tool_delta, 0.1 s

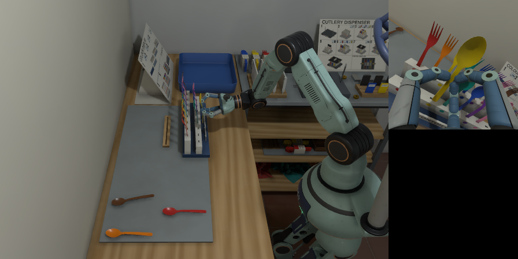R 42 936 1242, -98 15 -11, -12 -7 99, 7, tips 0 -14 132, 8 6 131, -8 6 131. Base. Camera 1973, 1 65 76, 100 -2 0

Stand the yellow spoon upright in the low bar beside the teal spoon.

R486504511499502505493t500505497i497497498m503496498 B500500500
